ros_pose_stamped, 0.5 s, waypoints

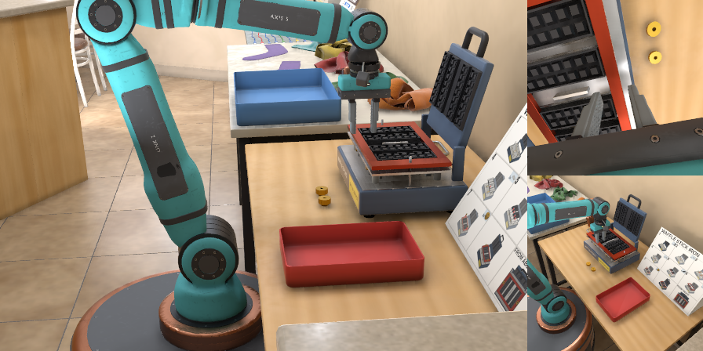R 392 170 162, 0 0 -100, -91 -42 0, 36. Camera 764 -1367 639, -35 87 -35, 93 36 -3
pose: {position: {x: 0.3920, y: 0.1703, z: 0.1615}, orientation: {x: 0.841, y: -0.541, z: -0.001, w: 0.001}}
gripper: {position: 0.0358}

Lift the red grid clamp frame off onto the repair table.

pose: {position: {x: 0.3923, y: 0.1698, z: 0.1280}, orientation: {x: 0.841, y: -0.540, z: -0.001, w: 0.001}}
